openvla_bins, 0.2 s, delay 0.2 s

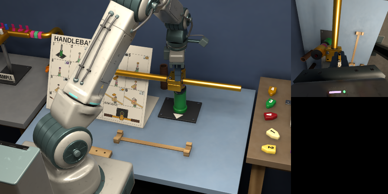R 112 -71 1444, 7 78 63, -11 63 -77, 9. Base. Camera 1860, -6 -78 -63

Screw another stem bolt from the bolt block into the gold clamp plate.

128 128 128 134 196 183 1 128 128 128
